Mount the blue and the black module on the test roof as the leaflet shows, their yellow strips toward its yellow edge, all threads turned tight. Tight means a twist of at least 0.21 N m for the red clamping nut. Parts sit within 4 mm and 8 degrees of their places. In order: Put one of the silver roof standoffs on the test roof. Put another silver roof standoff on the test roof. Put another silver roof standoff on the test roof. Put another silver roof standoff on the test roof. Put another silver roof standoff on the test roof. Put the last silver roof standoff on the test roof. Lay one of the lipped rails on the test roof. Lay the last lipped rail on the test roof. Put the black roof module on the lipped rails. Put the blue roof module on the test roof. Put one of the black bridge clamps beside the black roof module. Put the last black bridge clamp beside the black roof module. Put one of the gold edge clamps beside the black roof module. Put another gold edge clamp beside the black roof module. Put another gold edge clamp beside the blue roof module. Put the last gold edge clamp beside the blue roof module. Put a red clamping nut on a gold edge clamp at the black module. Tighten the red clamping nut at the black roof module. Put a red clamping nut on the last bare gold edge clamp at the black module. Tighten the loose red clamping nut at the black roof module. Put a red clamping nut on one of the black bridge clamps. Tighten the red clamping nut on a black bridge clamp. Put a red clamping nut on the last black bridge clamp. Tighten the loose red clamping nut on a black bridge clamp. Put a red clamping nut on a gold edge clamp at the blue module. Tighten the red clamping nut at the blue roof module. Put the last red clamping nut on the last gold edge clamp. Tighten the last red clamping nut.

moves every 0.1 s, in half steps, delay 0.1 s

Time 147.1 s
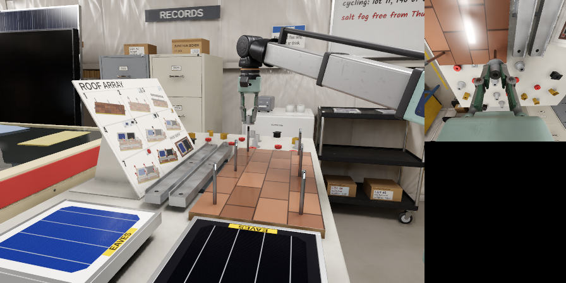C513 R535536499500600500404500529020e548486478

R500508500
R500508500
R500510500
R500512500501500503500
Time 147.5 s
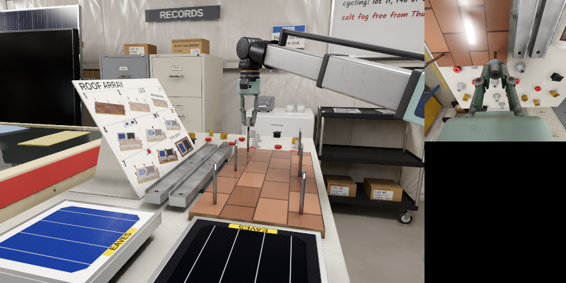C513 R535538499500600500404500529020e548487478

R503512499502500505500
R503512499503500508500
R505512498503500508500
R503512499
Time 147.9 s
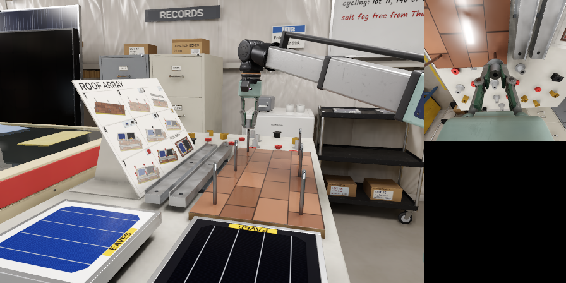C513 R535540498498600501404497529020e549489477

R503512499
R503512499
R501510498
R500510500499500497500
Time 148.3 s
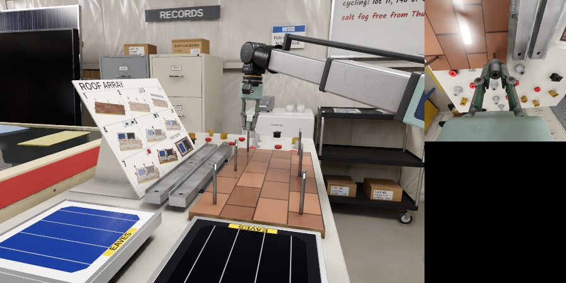C513 R535542498495600502404495529020e551490477

R500508500498500495500
hold
hold
hold
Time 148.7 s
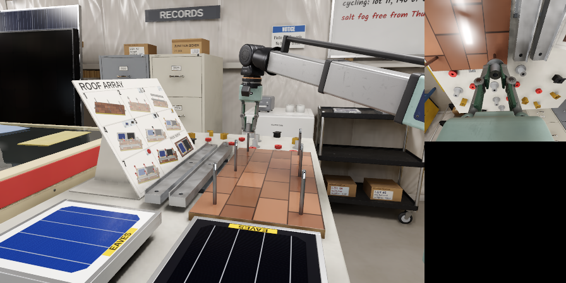C513 R535543499497600501404497529020e550492477

R498506499499500497500
R498512499498500495500
R497522501
R499532502
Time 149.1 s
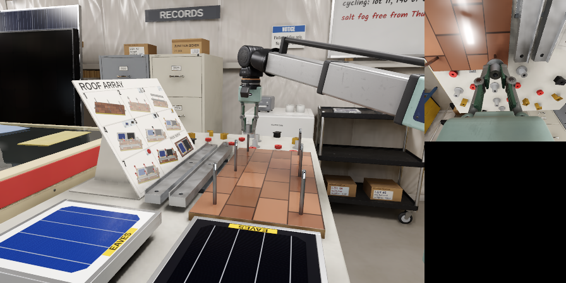C513 R535545498499600500404499529020e549492477

R499548502
R500562500
R500564500
R500558500
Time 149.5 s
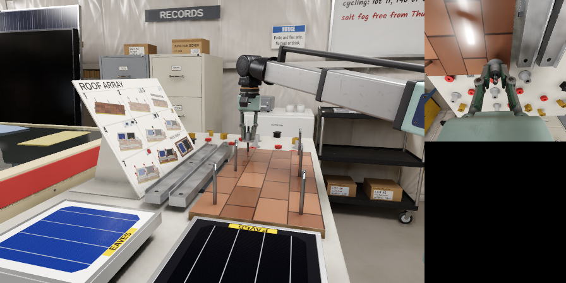C513 R535553499500600500404500529020e548499478

R500544500
R500530500500500500523
hold
R500506500
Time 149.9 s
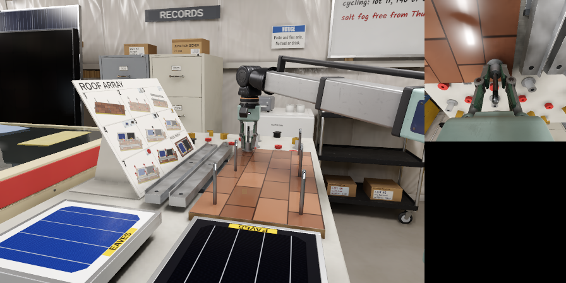C513 R535560499500600500404500529020e548506478

hold
hold
hold
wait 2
R500482500
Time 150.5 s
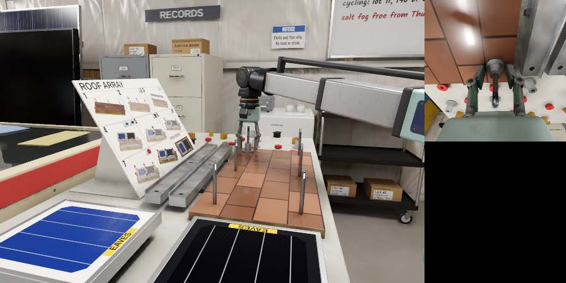C513 R535560499500600500404500529043e548506478

R500458500
R500424500
R499398502
R491392509
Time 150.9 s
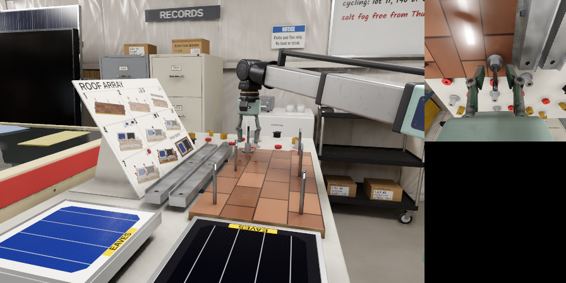C513 R535552499500600500404500529044e548502478

R481402524
R461438550
R445474573
R435520583
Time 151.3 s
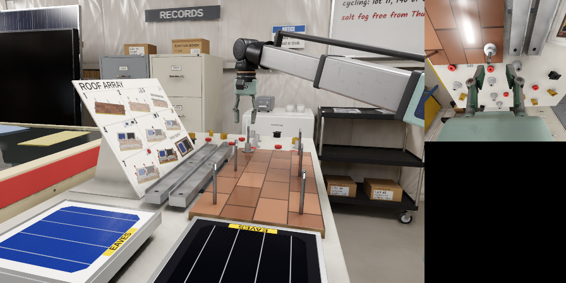C513 R531538503500600500404499529043e545487481

R435554583
R445580571
R455590560500500500500
R469580543
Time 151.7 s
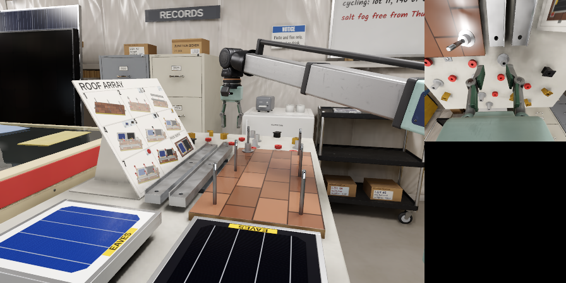C513 R521546517500600500404500529043e535492495

R479558527
R488534514
R495516506
hold
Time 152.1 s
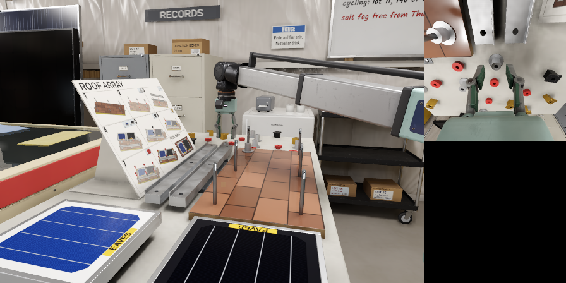C513 R517556521500600500404500529043e531502500

hold
hold
hold
R499500502
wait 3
R500508500
R500518500
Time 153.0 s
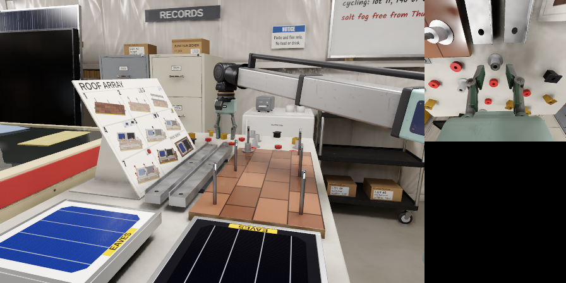C513 R517556522500600500404500529043e530503501

R499532502
R501540503
R501538503
R501528503
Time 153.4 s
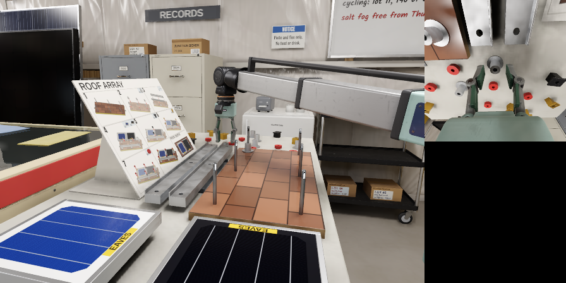C513 R517561522500600500404500529043e530507501

R499516502
hold
hold
R500500500500500500468
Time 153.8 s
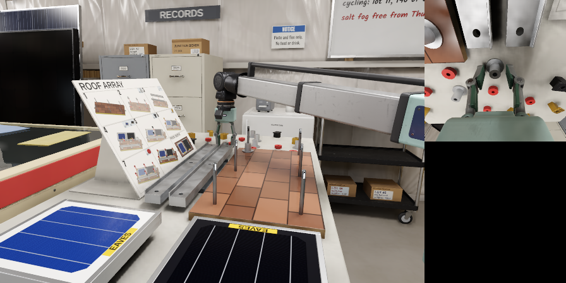C513 R517564522500600500404500529044e530510501

hold
hold
hold
hold
hold
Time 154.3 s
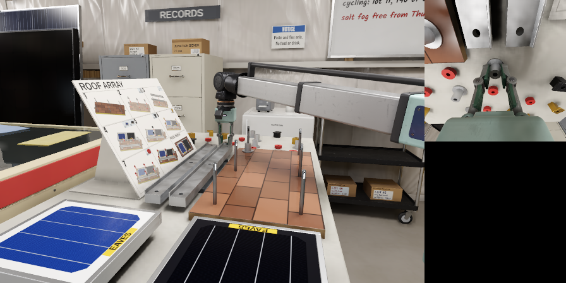C513 R517564522500600500404500529021e530510501

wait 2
R500480500
R501458498
R500426487
R501408471
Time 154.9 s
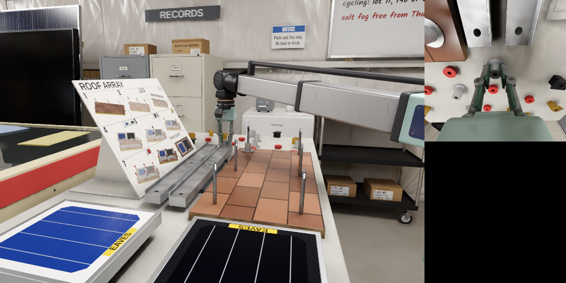C513 R517562522500600500404500529021e530507501

R502404443
R504414414
R504426392
R503436380
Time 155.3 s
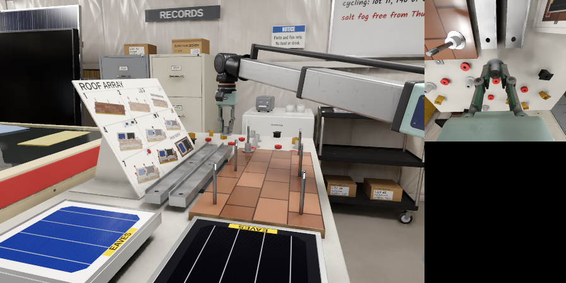C513 R517547515500600500404500529021e531494494

R506446375
R506456370
R506470366
R504484365
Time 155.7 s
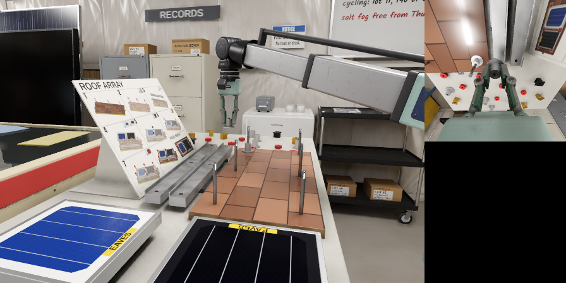C513 R518537494500600500404500529021e533486474

R505492363
R505500363
R506502366
R505502372
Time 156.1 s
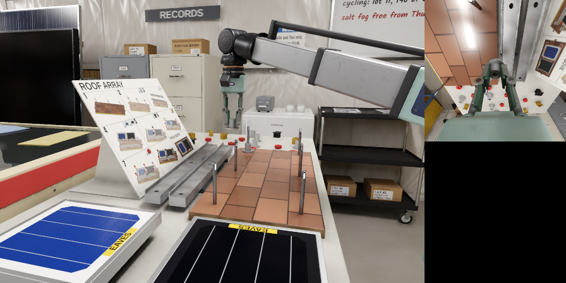C513 R519535471500600500404500529021e535485453

R505500399
R503500429
R502502461
R501502480
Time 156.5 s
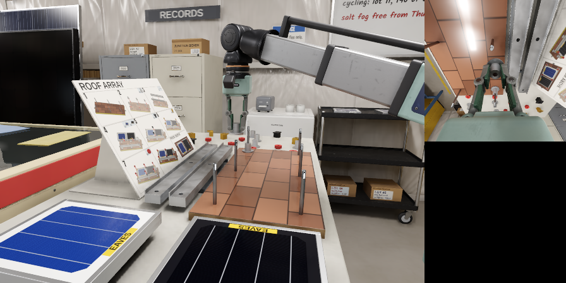C513 R520535453500600500404500529021e537485436

R500500491
hold
hold
hold
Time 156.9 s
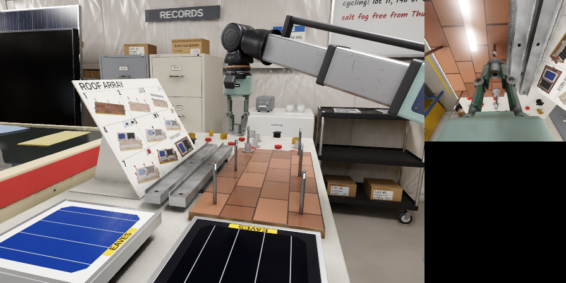C513 R520535451500600500404500529021e537486434

hold
R497502487
R494502477
R491502469
R492502471
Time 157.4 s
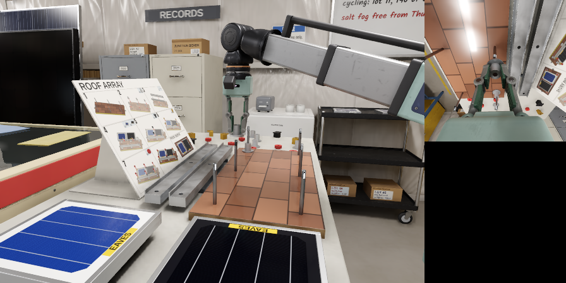C513 R519536449500600500404500529021e536486432

R494506481
R497508489
R499510497
R500508500
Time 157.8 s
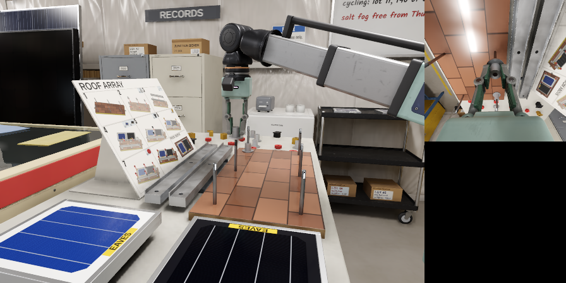C513 R518537445500600500404500529021e536487429

R500510500
R500510500
R501510498501500503500
R503510499502500505500
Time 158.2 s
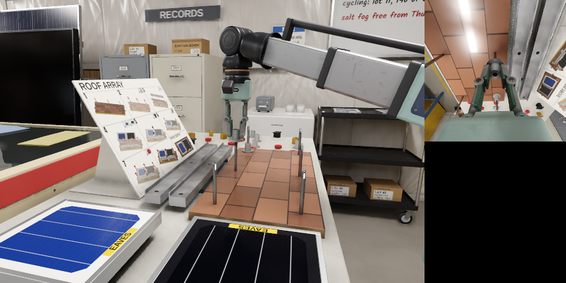C513 R518538446500600500404500529021e536488429

R505512498503500508500
R504512500503500508500
R503512499
R503512499
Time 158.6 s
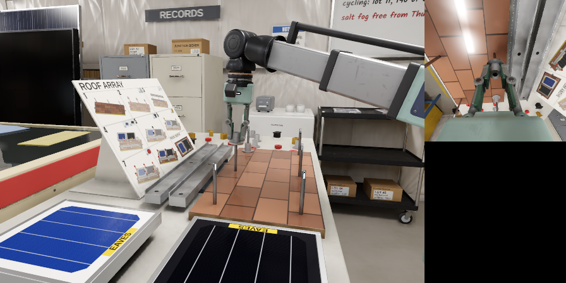C513 R519540445495600501404495529021e538490428

R501512498
R501510498
R501508498499500497500
R500506500498500495500
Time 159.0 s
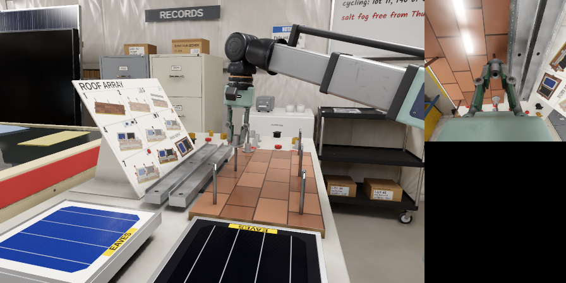C513 R519542445495600502404495529021e539491428

R500506500
hold
hold
hold
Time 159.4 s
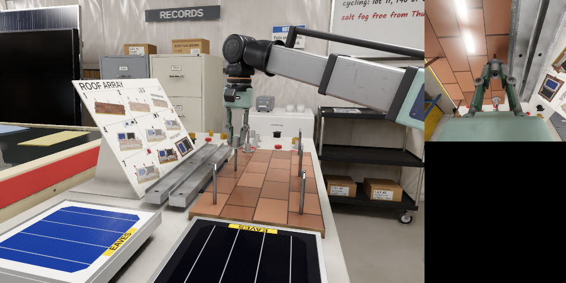C513 R519543445497600501404497529021e538492428

R500504500499500497500
R498512499498500495500
R498522499498500495500
R497534501
R500548500
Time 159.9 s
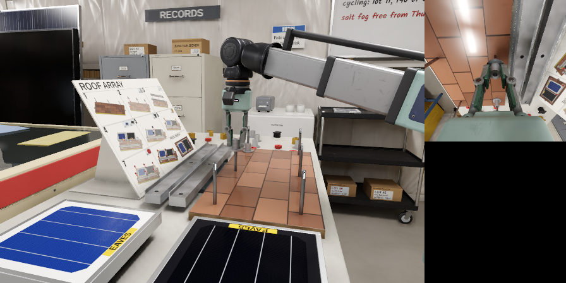C513 R519545445499600500404499529021e536494428

R500560500
R500562500
R500556500
R500544500
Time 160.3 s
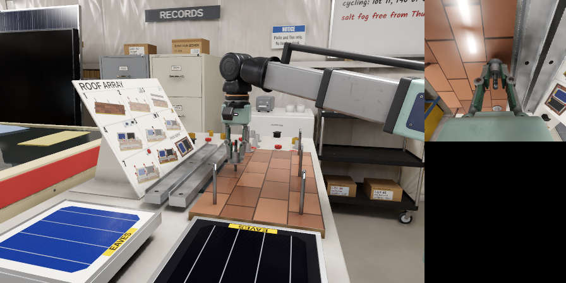C513 R518555445500600500404500529021e536501428

R500530500500500500523
R500516500
hold
hold
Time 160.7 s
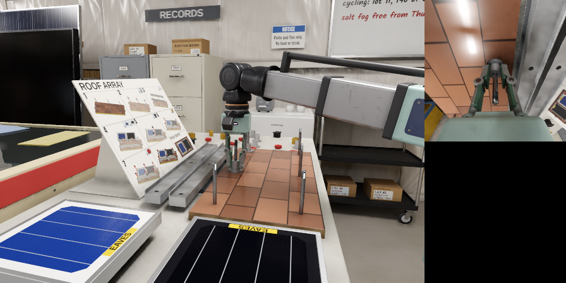C513 R518559445500600500404500529027e536506428

hold
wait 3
R500480500
R500458500
R500422500
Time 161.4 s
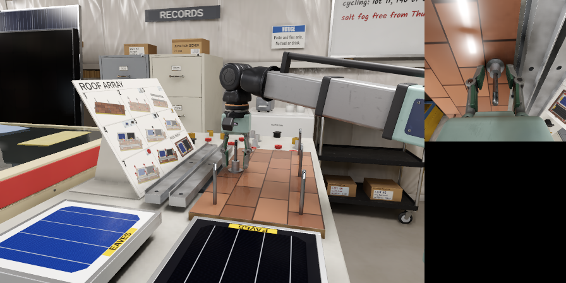C513 R518559445500600500404500529044e536506428

R501396503
R505392516
R511406535
R522440567
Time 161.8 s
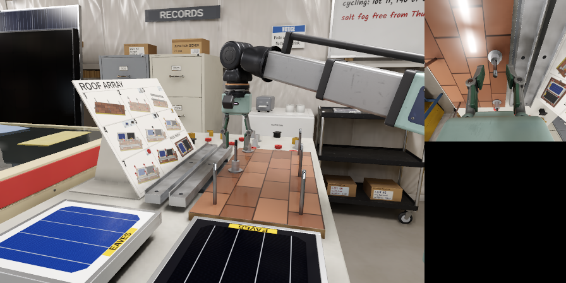C513 R519544446500600500404500529044e536493429

R532470595
R539490617
R541498625
R541500629
